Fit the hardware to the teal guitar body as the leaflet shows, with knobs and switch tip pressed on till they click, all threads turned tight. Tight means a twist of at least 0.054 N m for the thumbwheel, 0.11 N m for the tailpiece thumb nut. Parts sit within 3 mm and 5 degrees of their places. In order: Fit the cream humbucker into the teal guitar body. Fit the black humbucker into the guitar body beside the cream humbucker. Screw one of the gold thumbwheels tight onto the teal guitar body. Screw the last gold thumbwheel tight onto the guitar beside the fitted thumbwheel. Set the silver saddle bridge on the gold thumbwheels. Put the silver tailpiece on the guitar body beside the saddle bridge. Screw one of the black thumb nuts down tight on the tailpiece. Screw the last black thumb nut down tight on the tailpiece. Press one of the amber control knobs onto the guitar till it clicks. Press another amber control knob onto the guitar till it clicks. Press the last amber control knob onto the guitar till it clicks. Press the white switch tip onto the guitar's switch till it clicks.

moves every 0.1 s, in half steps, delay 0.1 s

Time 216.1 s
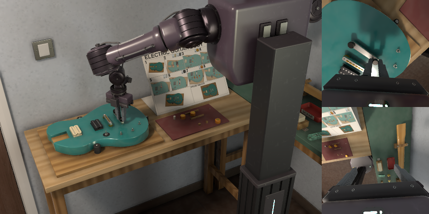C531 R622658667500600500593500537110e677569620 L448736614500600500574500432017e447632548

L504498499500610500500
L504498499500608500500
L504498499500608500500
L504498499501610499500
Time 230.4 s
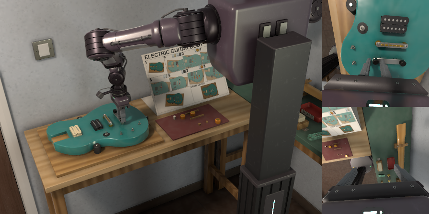C531 R622658667500600500593500537110e677570620 L449736614500600500456500590025e445622553

L499498499500454500500
L499498499500412500500
L499498499500394500500
L501500499500392500500
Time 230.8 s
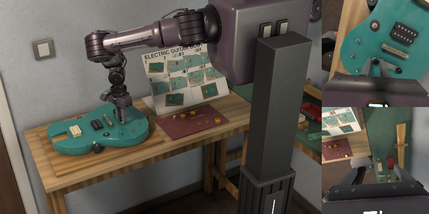C531 R622658667500600500593500537110e677569620 L448736614500600500415500553025e445624552

L501500499500392500500
L501498499500390500500
L501498499500390500500e501504501
L500498497500390500500
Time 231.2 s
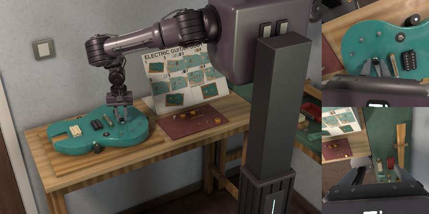C531 R622658667500600500593500537110e677569620 L448736614500600500404500473025e446626551

L500498500500392500500
L500500497500392500500
L501498499500390500500
L501498499500392500500
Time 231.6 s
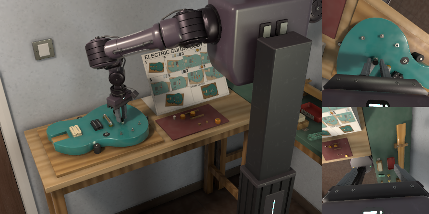C531 R622658667500600500593500537110e677569620 L448736614500600500455500411025e446629549

L503498497500392500500
L501500499500390500500
L501498499500390500500
L501498499500392500500
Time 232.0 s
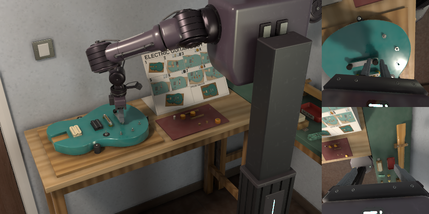C531 R622658667500600500593500537110e677569620 L448736614500600500536500407025e447632548

L501498499500392500500
L501500499500392500500e503506503
L500500497500390500500
L500498497500390500500
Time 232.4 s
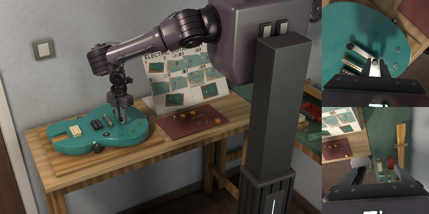C531 R622658667500600500593500537110e677569620 L448736614500600500593501464025e448634547

L501498496500392500500
L501498499501398499475
L501498499501438499500
L500500497500478500500
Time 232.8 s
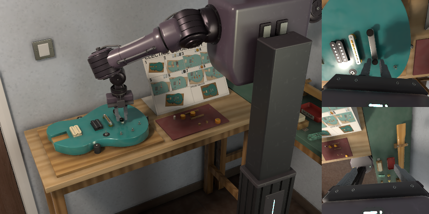C531 R622658667500600500593500537110e677569620 L448736614500600500596500529025e449636546

hold
hold
hold
L501498499500508500500
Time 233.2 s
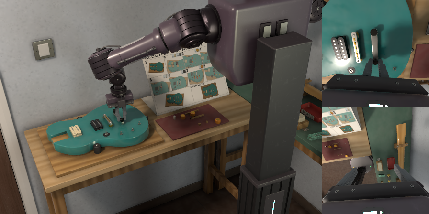C531 R622658667500600500593500537110e677569620 L448736614500600500594500533017e449636546

L501498499500548500500
L501498499500588500500
L501498499500606500500
L501498499500608500500
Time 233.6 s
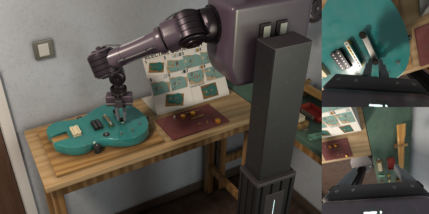C531 R622658667500600500593500537110e677569620 L448736614500600500599500488017e448635546

L501498499500608500500
L501498499500610500500
L503498497500610500500e496486516
L503498497500608500500
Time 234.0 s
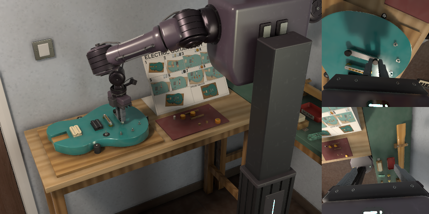C531 R622658667500600500593500537110e677569620 L448736614500600500558500418017e448633547

L504498499500608500500
L504498499500610500500
L503498497500610500500
L503498497501610501500
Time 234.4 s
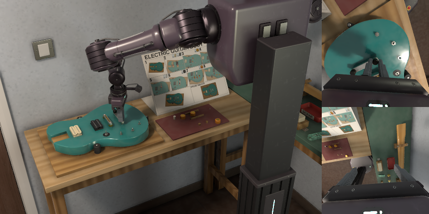C531 R622658667500600500593500537110e677570620 L448736614500600500469500405017e447630549

L503498497501610501500
L503498497500608500500
L503498497500608500500e498488516
L503498497500610500500
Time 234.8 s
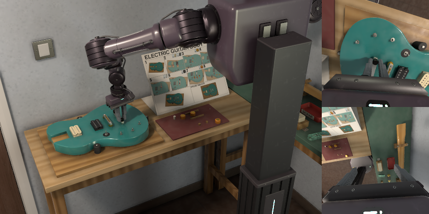C531 R622658667500600500593500537110e677570620 L448736614500600500413500450017e446628550

L501498499500610500500
L503498500500610500500
L503498500500612500500
L503498500500610500500
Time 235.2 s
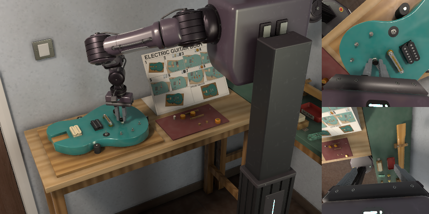C531 R622658667500600500593500537110e677569620 L448736614500600500409500541018e446625552

L503498497500610500500
L503498497500604500500
L503498497500564500500e500490511
hold
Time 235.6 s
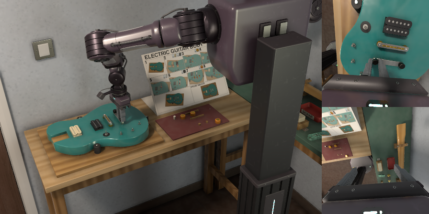C531 R622658667500600500593500537110e677569620 L448736614500600500452500588018e445623553

L500498497500504500500
hold
L500498497500502500511
hold
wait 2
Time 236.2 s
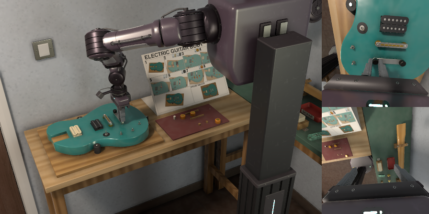C531 R622658667500600500593500537110e677569620 L448736614500600500456500590017e445622554

hold
hold
hold
hold
L501488499
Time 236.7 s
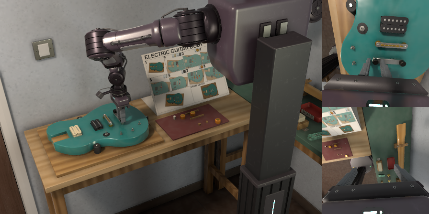C531 R622658667500600500593500537110e677569620 L448736614500600500456500590028e445622554

L500478500500494500500
L496470510500468500500
L488468525500438500500
L480476542500416500500
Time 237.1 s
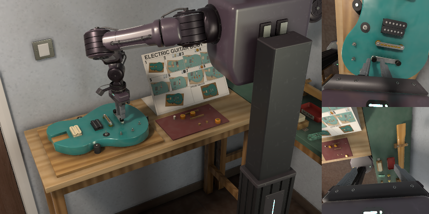C531 R622658667500600500593500537110e677569620 L447730617500600500436500576028e445621554

L475486552500402500500
L474494553500396500500
L475502549500394500500
L481510535500394500500
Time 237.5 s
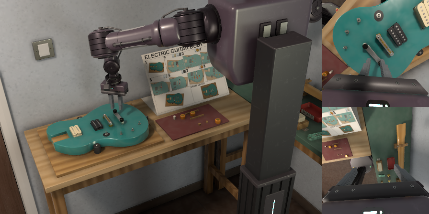C531 R622658667500600500593500537110e677569620 L441729629500600500400500509028e448626563

L488514522501400501500
L494512511501422501500
L497508503500448500500
L500504500500474500500
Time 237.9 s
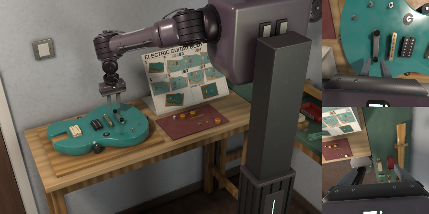C531 R622658667500600500593500537110e677569620 L439732632500600500413500451028e451630566

hold
L501498499
hold
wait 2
L501508499
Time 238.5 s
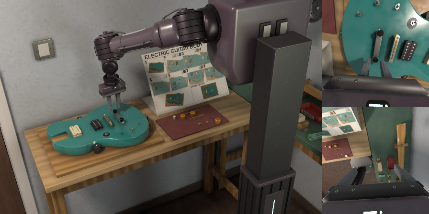C531 R622658667500600500593500537110e677569620 L439732632500600500414500449028e451630566

L501518499
L503518497
L500510497501500501472
L500504497
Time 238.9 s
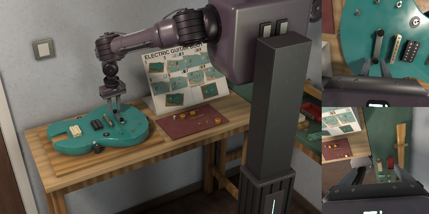C531 R622658667500600500593500537110e677569620 L439735632500600500414500449028e452632567

L501500496500500500500
hold
hold
hold
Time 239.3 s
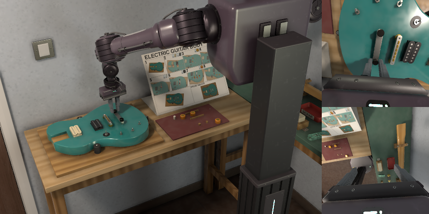C531 R622658667500600500593500537110e677569620 L439736632500600500414500449018e452632567

L501500499500508500500
L501500499500550500500
L501500499500594500500
L501498499500614500500e498478518
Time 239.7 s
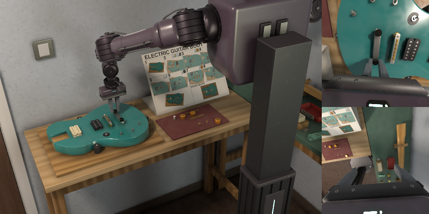C531 R622658667500600500593500537110e677569620 L439736632500600500404500472017e452630568

L501498499500608500500
L501498499500568500500
L503498497500524500500
hold
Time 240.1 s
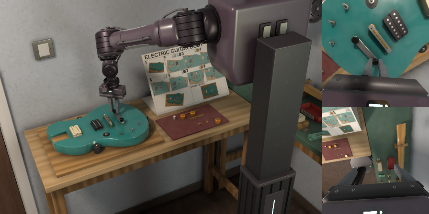C531 R622658667500600500593500537110e677570620 L439736632500600500405500533017e451627570

hold
L503498497500500500511
hold
hold
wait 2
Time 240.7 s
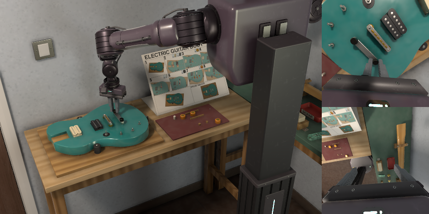C531 R622658667500600500593500537110e677570620 L439736632500600500406500534022e451627570

hold
hold
hold
L500484497
L504472499500494500500
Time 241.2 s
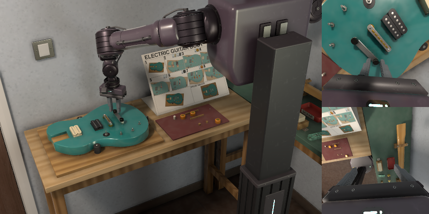C531 R622658667500600500593500537110e677570620 L439736632500600500406500534028e451627569

L524472502500466500500
L548480503500434500509
L571490507500408500500
L586500508500394500500
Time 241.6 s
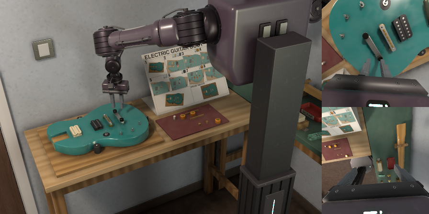C531 R622658667500600500593500537110e677570620 L444731633500600500400500509028e450626568

L592506511500388500500
L592508511500386500500
L590510510500384500500
L589512508500386500500e525534523
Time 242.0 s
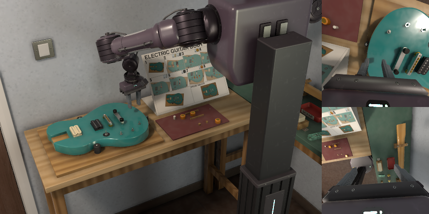C531 R622658667500600500593500537110e677570620 L466732636500600500434500424037e454635569

L589514508500386500500
L590514510500386500500
L589514511500386500500
L588516510500386500500
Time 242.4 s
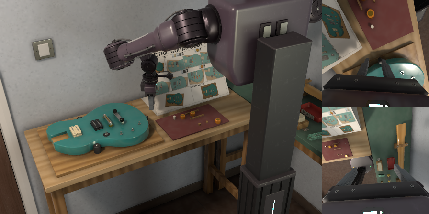C531 R622658667500600500593500537110e677570620 L486736638500600500515500401037e461644574

L586520508501386499500
L586522508501384499500
L579522509500384500500
L572522508500386500500
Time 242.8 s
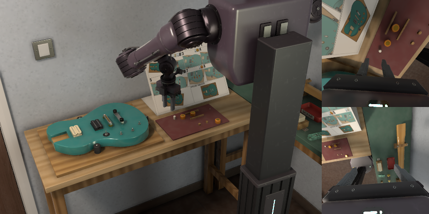C531 R622658667500600500593500537110e677570620 L503740641500600500580500439037e469652577

L555522505500388500500
L538522502501392499500
L521518499501414499500
L509512497500444500500
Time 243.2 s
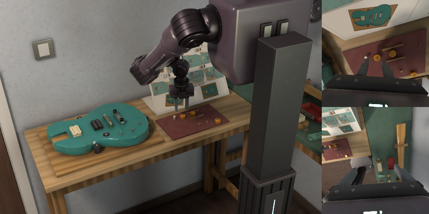C531 R622658667500600500593500537110e677570620 L517746642500600500596500528037e481662578

L501506499500472500500
hold
L499498499
hold
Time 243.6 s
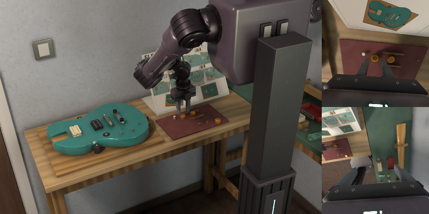C531 R622658667500600500593500537110e677570620 L517747643500600500589500546037e483663578

hold
hold
L497498497
L496498496
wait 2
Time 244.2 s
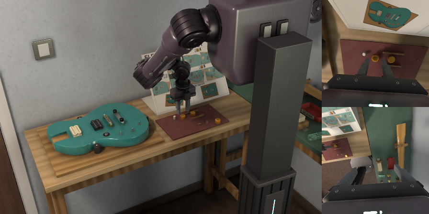C531 R622658667500600500593500537110e677570620 L517747642500600500589500545037e482663577

hold
L499510499e500494506
L499522499
L499526499
L500526497
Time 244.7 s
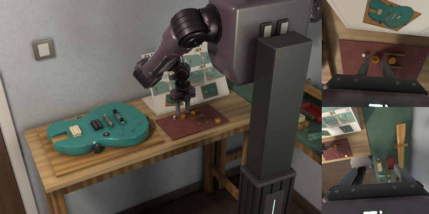C531 R622658667500600500593500537110e677569620 L517750642500600500589500545037e483663578

L499518499
L500508497
L500502497
hold
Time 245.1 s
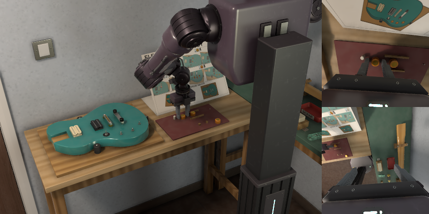C531 R622658667500600500593500537110e677569620 L517754642500600500589500545037e483663578

hold
L497498497500500500463
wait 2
L500500497
hold
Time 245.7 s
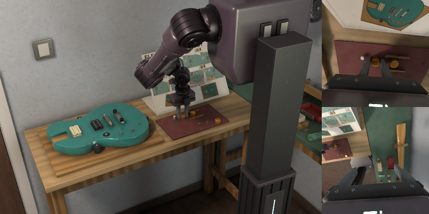C531 R622658667500600500593500537110e677569620 L517754642500600500589500545024e483663578

hold
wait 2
L500484497
L496468496
L483456488
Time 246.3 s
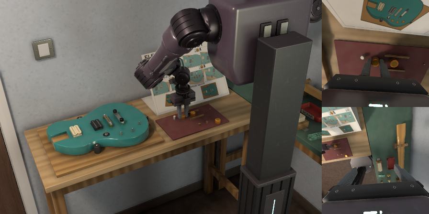C531 R622658667500600500593500537110e677569620 L517753642500600500589500545024e483663578

L468450476
L447452460e447478471
L431458450500500500500e427458468
L426464444e421444465
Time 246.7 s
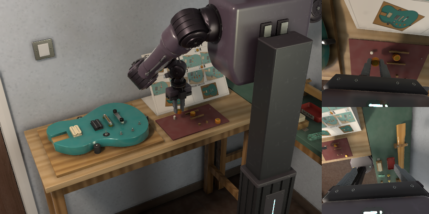C531 R622658667500600500593500537110e677569620 L508741636500600500589500545024e471657571

L424472443e424438462
L423476441e434442455
L423478441e447454443
L423482441e458460437
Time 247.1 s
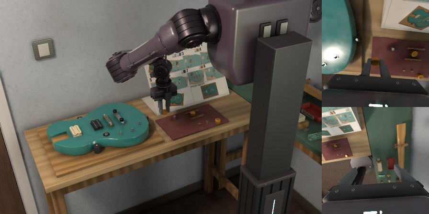C531 R622658667500600500593500537110e677570620 L491735624500600500589500545024e456645559

L422486442
L422486442
L422488442
L420490441
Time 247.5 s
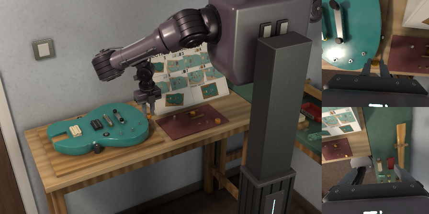C531 R622658667500600500593500537110e677569620 L476732613500600500589500545024e450638548

L422492442
L427496445
L434498450
L445502458
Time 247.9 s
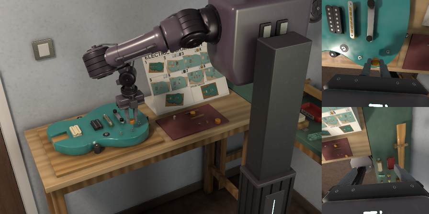C531 R622658667500600500593500537110e677569620 L459731601500600500589500545024e446629535

L459506470
L476508481
L490508490
L497504494
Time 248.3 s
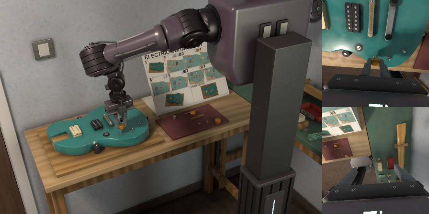C531 R622658667500600500593500537110e677569620 L449732594500600500589500545024e446625530

hold
hold
hold
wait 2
L504500501
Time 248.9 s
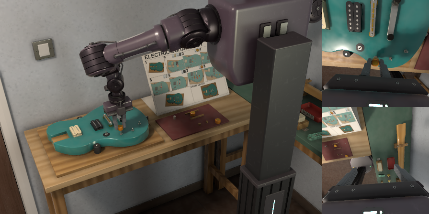C531 R622658667500600500593500537110e677569620 L449733593500600500589500545024e446625530

hold
hold
hold
L503500497
L503504497
